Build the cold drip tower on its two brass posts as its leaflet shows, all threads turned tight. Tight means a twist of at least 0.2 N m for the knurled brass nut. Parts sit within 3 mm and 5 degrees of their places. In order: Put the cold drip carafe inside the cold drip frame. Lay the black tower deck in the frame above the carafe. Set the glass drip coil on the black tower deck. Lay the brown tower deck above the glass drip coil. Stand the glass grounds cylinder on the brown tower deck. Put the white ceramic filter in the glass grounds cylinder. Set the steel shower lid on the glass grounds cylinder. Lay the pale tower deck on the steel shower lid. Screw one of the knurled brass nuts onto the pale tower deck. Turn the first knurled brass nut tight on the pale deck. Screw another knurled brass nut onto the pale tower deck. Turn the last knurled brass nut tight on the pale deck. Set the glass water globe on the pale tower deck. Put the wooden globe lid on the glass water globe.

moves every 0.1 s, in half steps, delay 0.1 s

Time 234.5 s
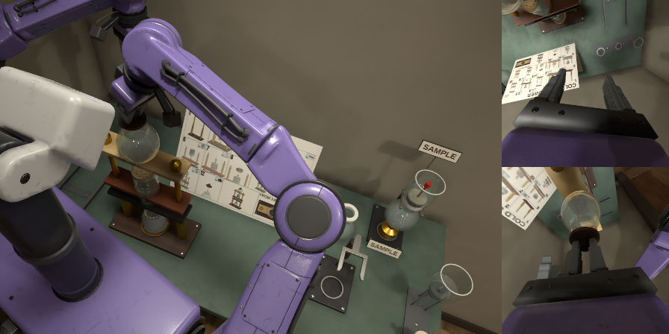C553 R453638382466591525441500419018e532608312 L448650430500600499431500573070e377624397

R500512500
R500512500
R500514500
R501514498
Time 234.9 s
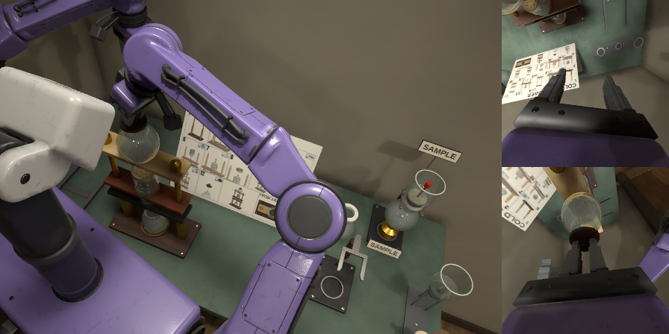C553 R453641382466591525441500419018e532608312 L448650430500600499431500573070e377624397

R501514498
R500512500
R500510500
hold
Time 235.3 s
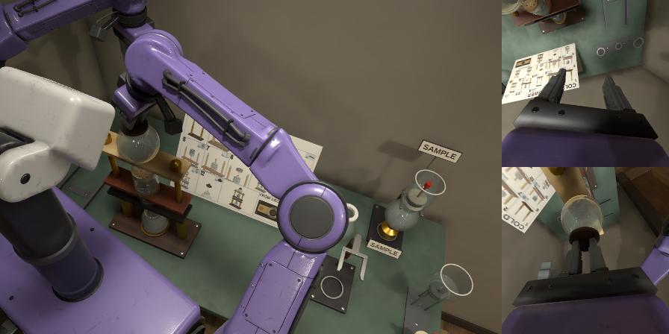C553 R453643382466590525441500420018e533609312 L448650430500600499431500573070e377624397

hold
R500500500
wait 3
R500500500500500500520
hold
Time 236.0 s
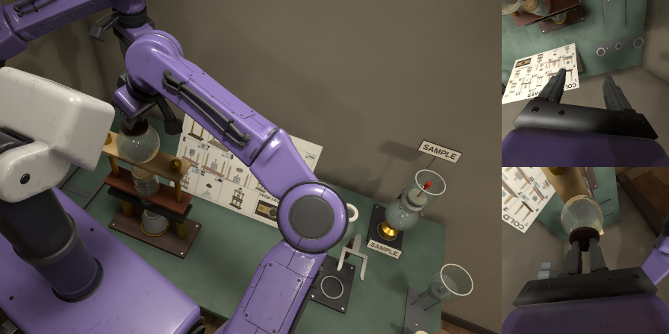C553 R453643382466590525441500419018e533609312 L448650430500600499431500573070e377624397

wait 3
R501498498
R503496495
R510484492
R517470487
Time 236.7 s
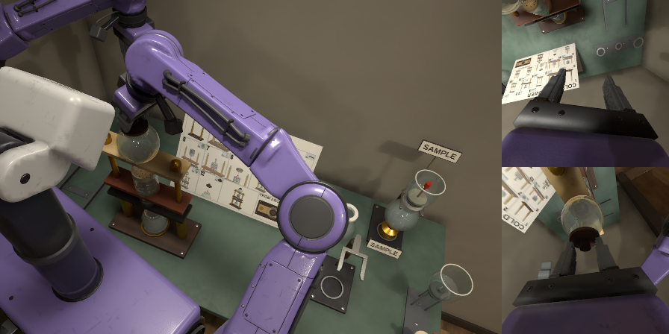C553 R454643382466590525441500419038e533609312 L448650430500600499431500573070e377624397

R534458481499506497500
R554456471498512496500
R581466461496520495500e540482447
R603480454494526494500e555488435
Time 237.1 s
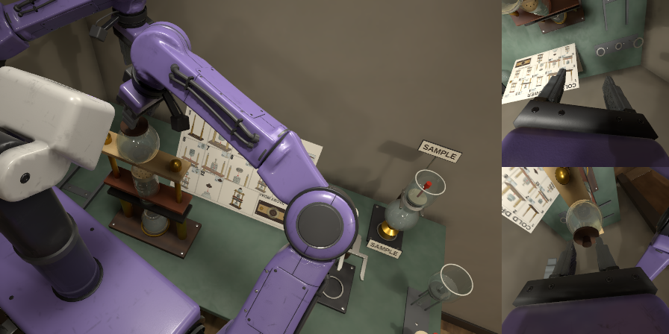C553 R459637379467591526438500421038e536606307 L448650430500600499431500573070e377624397

R623494449492532493500e562492423
R634502446491538492500e560494414
R638506442489540491500e555498410
R638506439487540490500e550504411
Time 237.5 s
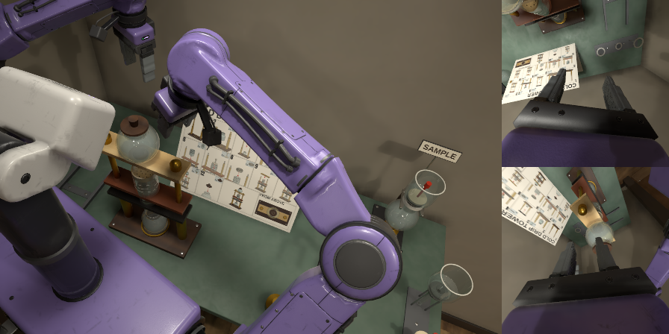C553 R480634370476593528425500434038e547604294 L448650430500600499431500573070e377624397

R630506444489538491500e541506418
R621506448488534493500e534510427
R596506459490528494500
R571504470493520496500
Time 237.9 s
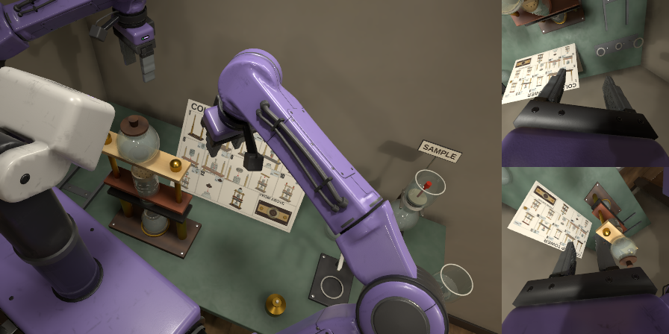C553 R503635361486595527411500454038e555605279 L448650430500600499431500573070e377624397

R541502482495512497500
hold
R506500497
R502500501500502500500
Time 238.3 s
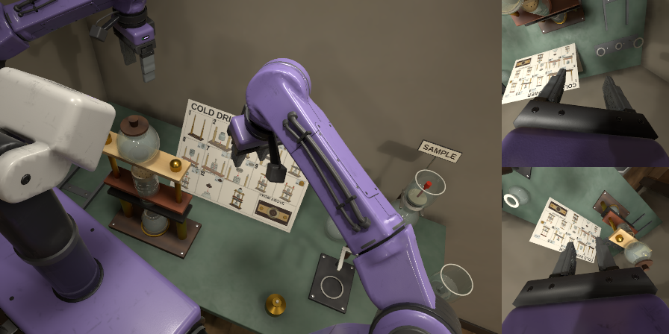C553 R513636357490596525407500462038e557606273 L448650430500600499431500573070e377624397

hold
hold
hold
hold
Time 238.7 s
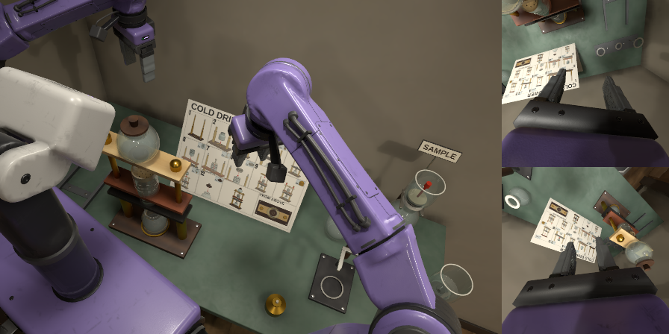C553 R513636357491596525407500463038e557606273 L448650430500600499431500573070e377624397

hold
hold
hold
hold
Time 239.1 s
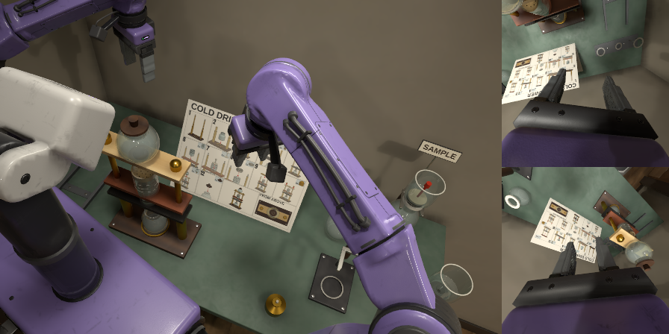C553 R513636357491596525407500463038e557606273 L448650430500600499431500573070e377624397

hold
hold
hold
hold
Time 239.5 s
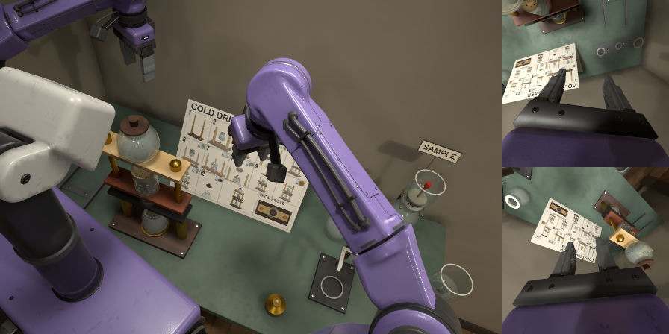C553 R513636357491596525407500463038e557606273 L448650430500600499431500573070e377624397

done
